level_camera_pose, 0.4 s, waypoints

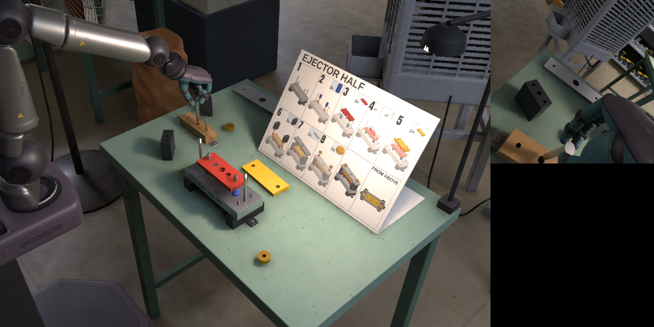R -138 806 1245, 4 100 4, 75 -5 66, 9, tips 15 33 125, 24 56 125, 6 58 125, -10 41 60, -21 40 54. Base. Camera 918, 0 64 77, 100 0 0
R466702561504600504575495566009t500500500i500500500m500500500r500500500l500500500 B500500500

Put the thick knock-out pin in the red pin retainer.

R469685549505600503582495557000t500508498i499497499m500497498r500501499l500501499
